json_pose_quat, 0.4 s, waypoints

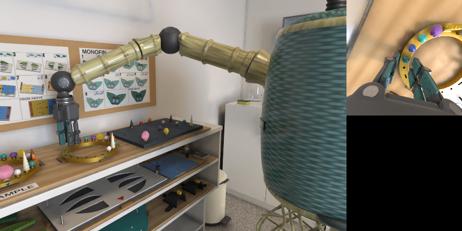R 912 -92 876, 0 0 -100, -98 20 0, 33. Base. Camera 332 661 1162, 19 -96 -21, -98 -20 0
{"arm": {"position": [0.912, -0.092, 0.876], "rotation": [0.002, -0.631, 0.776, -0.001], "gripper": 0.033}, "base": [0.000, 0.000, 0.000]}

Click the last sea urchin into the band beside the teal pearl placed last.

{"arm": {"position": [0.869, -0.131, 0.916], "rotation": [-0.001, -0.632, 0.775, 0.000]}, "base": [0.000, 0.000, -0.001]}
